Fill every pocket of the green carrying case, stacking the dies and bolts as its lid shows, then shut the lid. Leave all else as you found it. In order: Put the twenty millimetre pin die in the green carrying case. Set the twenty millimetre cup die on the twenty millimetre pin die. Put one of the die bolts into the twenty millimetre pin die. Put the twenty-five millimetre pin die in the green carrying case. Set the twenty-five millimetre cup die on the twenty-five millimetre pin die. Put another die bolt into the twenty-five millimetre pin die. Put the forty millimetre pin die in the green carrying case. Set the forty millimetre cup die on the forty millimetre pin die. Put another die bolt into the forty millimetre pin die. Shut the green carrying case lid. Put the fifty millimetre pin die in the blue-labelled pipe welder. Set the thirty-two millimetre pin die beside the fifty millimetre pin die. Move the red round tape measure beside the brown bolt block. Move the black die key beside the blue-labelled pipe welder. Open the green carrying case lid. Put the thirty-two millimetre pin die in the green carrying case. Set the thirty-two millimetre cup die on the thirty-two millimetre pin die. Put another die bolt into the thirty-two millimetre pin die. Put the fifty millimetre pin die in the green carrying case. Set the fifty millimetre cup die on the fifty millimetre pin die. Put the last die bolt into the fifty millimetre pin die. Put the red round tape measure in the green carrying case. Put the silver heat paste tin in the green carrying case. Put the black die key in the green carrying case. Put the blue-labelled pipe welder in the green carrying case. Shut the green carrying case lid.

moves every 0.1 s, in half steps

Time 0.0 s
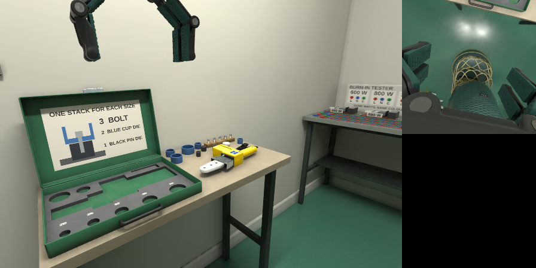C516 R482496324501600500585499553112e600434345

hold
B503500505
B509500518
R497502500 B517501535
B525501549
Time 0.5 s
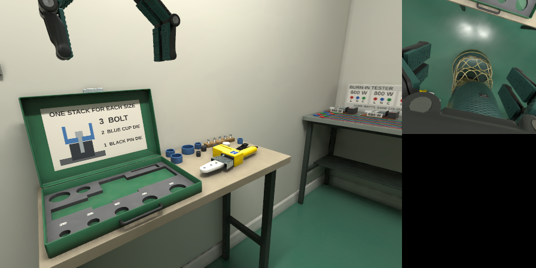C516 R474496320500600500580500560112e592434349

R494502499 B530502558
B533502564
B533502563
R499500498 B530502557
B525501548
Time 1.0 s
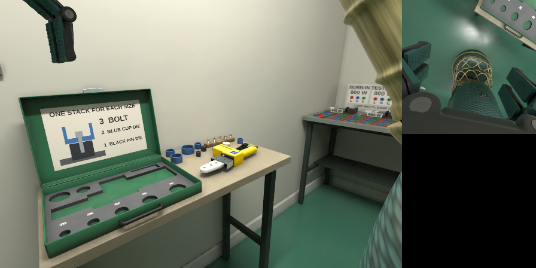C516 R447496304501600500565499576112e557434359

B518501533
R504498500 B509500517
hold
R504496501
hold
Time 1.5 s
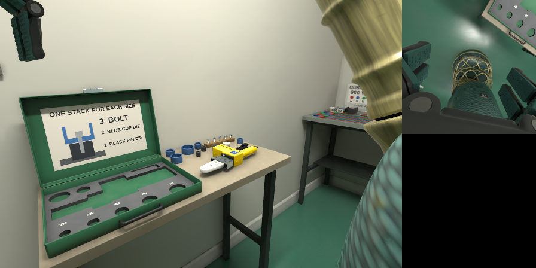C516 R443495301501600500561499579112e547434361

R498502501
hold
hold
hold
hold
E488505
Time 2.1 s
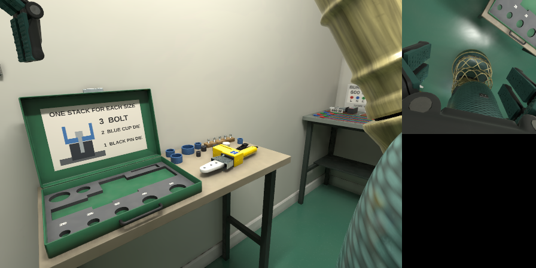C516 R443496301501600500561499579112e547434361

E463518
E429534
E398548
E380556
E379557
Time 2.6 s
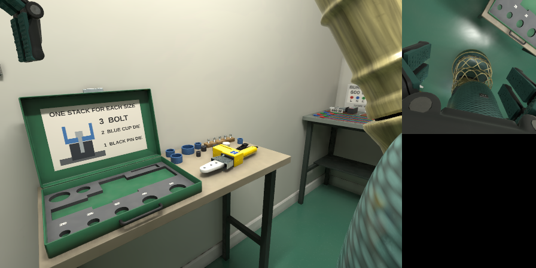C516 R443496301501600500561499579112e547434361

E395550
E426535
hold
hold
hold
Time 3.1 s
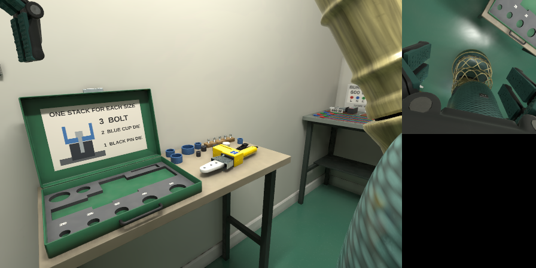C516 R443496301501600500561499579112e547434361

hold
hold
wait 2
R510500529500502500497
R522500564
R533500593500504500492e548508561
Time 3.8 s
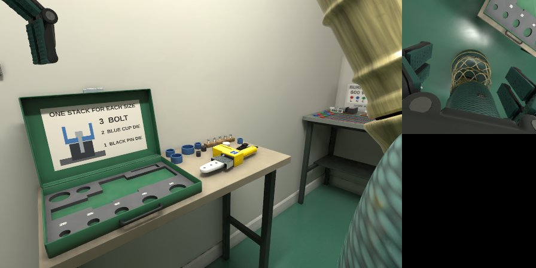C516 R446496307501600500562499578109e551434365

R537500607500504500488e555514571
R537504611500504500500e560516569
R537504611500506500495e560518564
R539504612500506500500e559520562
R539508612501504498494e559522557
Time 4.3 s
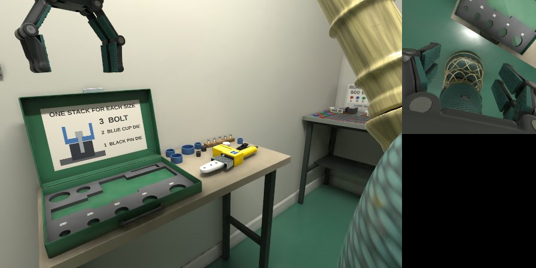C516 R456497338500600499566500575092e567438384

R539508612503504499500e558526555
R537510611503506499495e556528554
R537512611500506500500e555528551
R537514611500504500494e554530548
R537516611503504499500e552534545
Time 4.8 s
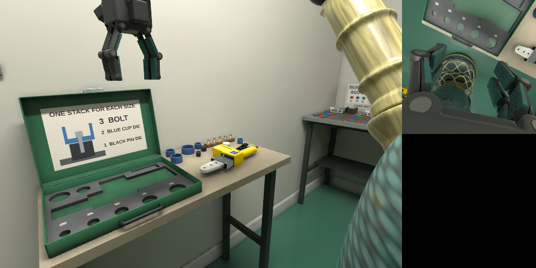C516 R467500368500600499569501573075e583447399

R537518611503506499495e550536544
R538522610e548536543
R538524610502504501494e547536541
R536528609502506501500e544538537
R536532609501506498495e541540535
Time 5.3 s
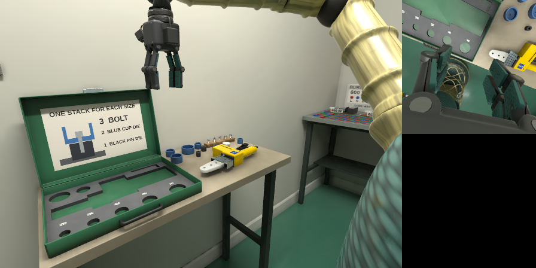C516 R477507399500600500572501569064e597457411

R535536606501504498500e537542533
R535540606503504499495e537542533
R535544603502506501500e536542531
R534550601502506501495e533542529
R532560595503504499500e528544529
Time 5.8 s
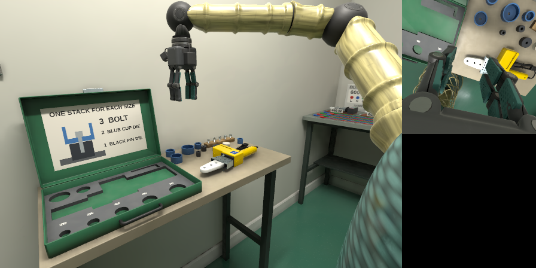C516 R487519428500600499575501566048e607470420

R531566593503504499496e525544527
R528574585502504501500e523544527
R525582577500504500496e521546526
R523592567501504498500e515546525
R519600558503504499500e513546524
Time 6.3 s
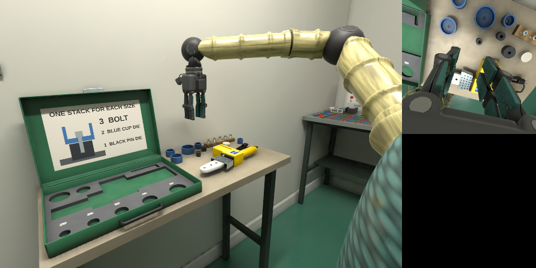C516 R495541450500600499578500563040e613482427

R512606544502504501497e509544522
R508608529502502501496e504540520
R506592516e504532515
R501568507e501524512
R500534500
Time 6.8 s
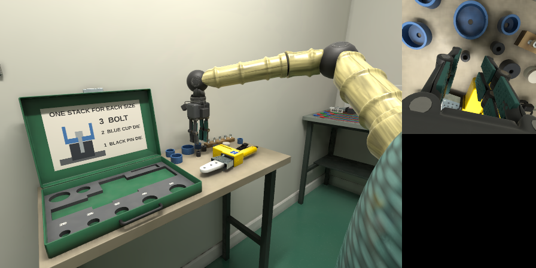C516 R498565458500600500579500562036e614492432

R501510498500502500500
hold
hold
hold
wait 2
R498496499
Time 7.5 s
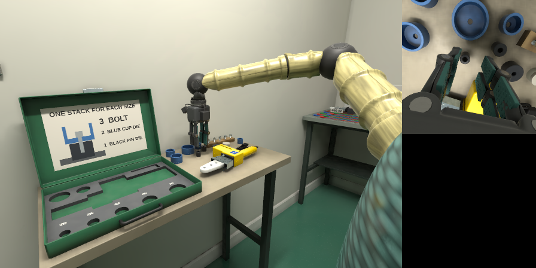C516 R498568458500600500579500561036e614493433

hold
R499498497
R499500497
hold
R497512496
R494534488
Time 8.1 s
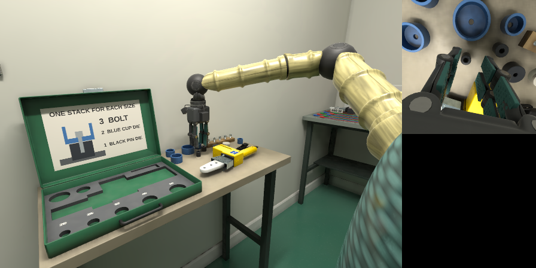C516 R497570457500600500579500561036e613493433

R494546488
R496542494
R499526497
R499510497
hold
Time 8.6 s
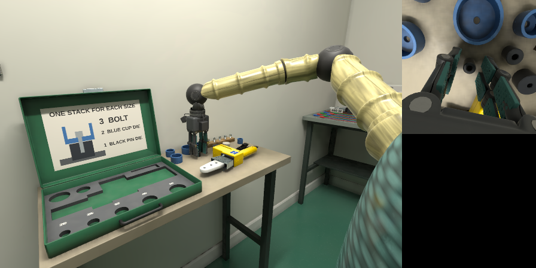C516 R497578456500600500579500561036e612494434

hold
R500500500500498500464
hold
hold
hold
hold
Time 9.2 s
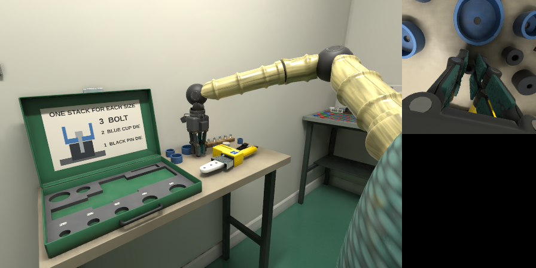C516 R497578456500600500579500562015e612494434

hold
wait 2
R494474488502500501500e501496498
R484452472e499484493
R467448444504500502500e481470489
R449458418504500502500e465460485
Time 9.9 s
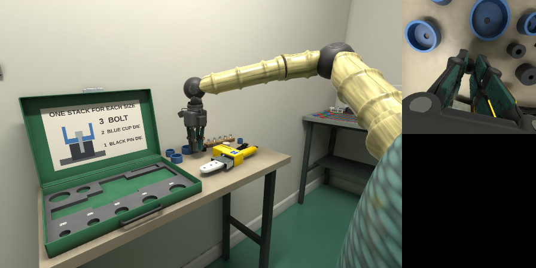C516 R493571450499600501579500562015e610491432

R442470403503500504500e454458485
R440478400e450462485
R440484400503500504500e443464484
R438488399503500504500e438462481
R438490399503500504500e435462478
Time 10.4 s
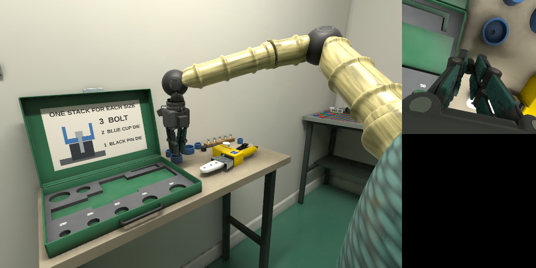C516 R477565423497600505579499562015e595479427

R440492400503500504500e432464476
R440494400503500504500e429466472
R438494399503500504500e426466469
R439494397e423468465
R440494400503500504500e423468463
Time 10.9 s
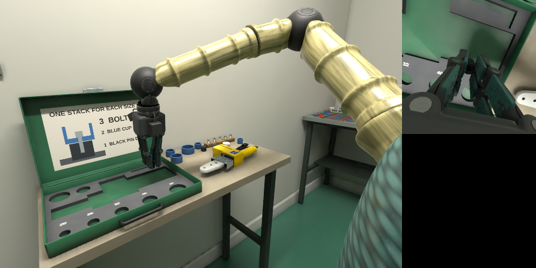C516 R460563396495600508579499561015e574469419

R440496400502500505500e421470457
R438498399502498505500e421472453
R438498399503498504500e418476449
R440498400503500504500e417478447
R440500400503500504500e419480443
